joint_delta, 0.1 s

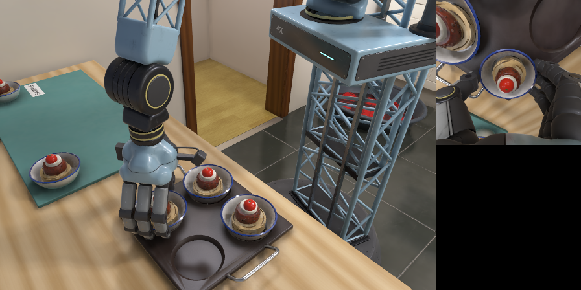R joints -19 46 5 112 -9 23 -25, 615 239 28, 0 0 -100, 55 84 0, 105, tips 0 -66 176, 30 53 178, 0 62 178, -30 54 178. Torso joints 589. Base. Camera 694 754 552, -31 -75 -59, -92 39 -1

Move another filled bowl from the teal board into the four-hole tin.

R500498500501500501500486t500501500i500500500 B500500500
